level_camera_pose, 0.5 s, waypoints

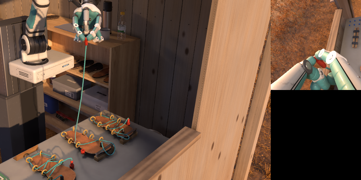R -149 337 1119, 7 49 -87, 4 87 49, 37, tips 0 26 108, 10 -2 148, 16 22 108, -16 22 108, -8 -2 147. Base. Camera 975, 3 43 90, 100 -7 0
R463584530507549413504587549037t500500500i500500500m500500500r500500500l500500500 B500500500

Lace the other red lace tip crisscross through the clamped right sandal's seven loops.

R477609539497559419509581558037i494501497m500499500l505500497
